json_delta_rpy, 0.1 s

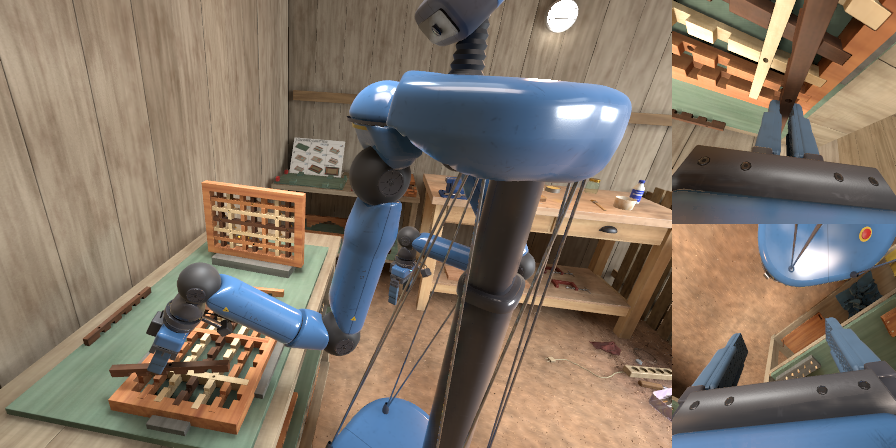R 185 -200 800, 0 0 -100, 0 100 0, 94. L 359 548 925, 36 29 -89, -68 73 -3, 13. Base. Camera -227 745 1472, 56 -73 -38, -78 -62 6

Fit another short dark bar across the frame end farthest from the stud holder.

{"left": {"position": {"x": -7.9, "y": -4.4, "z": -3.6}, "rotation": {"roll": 1.0, "pitch": -0.5, "yaw": -3.3}, "grip": 0.00}}
